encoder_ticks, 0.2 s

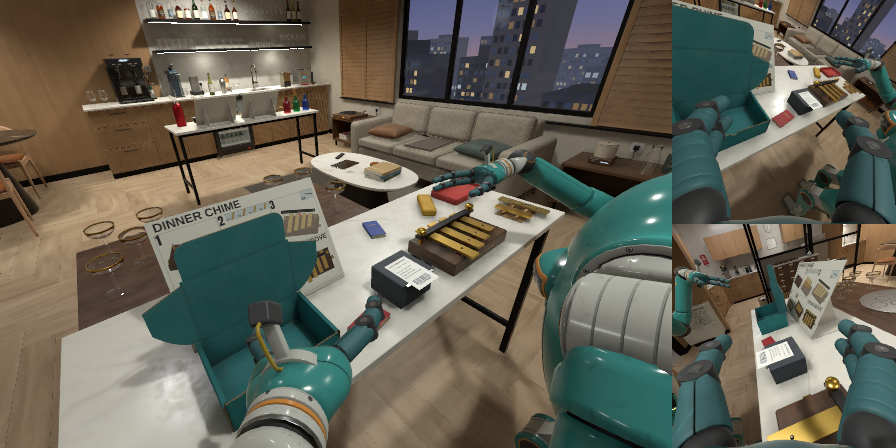R joints 35 53 -1 119 114 -52 57, 457 -115 1046, 24 96 -13, 95 -26 -17, 118, tips 0 -69 146, 12 67 147, -12 67 147. L joints 0 44 79 120 -58 95 -105, 279 442 1089, 70 -65 -31, -58 -76 28, 118, tips 0 68 146, 12 -67 147, -12 -67 147. Torso joints 433. Base. Camera 52 578 1366, 70 -52 -49, -61 -79 -4
2448,2656,2035,3407,3346,1455,2697,118,0,-69,146,12,67,147,-12,67,147,2043,2543,2942,3417,1387,3133,855,118,0,68,146,12,-67,147,-12,-67,147,433,0,0,2048

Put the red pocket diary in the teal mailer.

2421,2732,2026,3418,3252,1539,2853,102,0,-60,145,12,57,146,-12,57,146,2060,2562,2856,3456,1334,3143,812,101,0,59,146,12,-56,147,-12,-56,147,433,0,0,2048
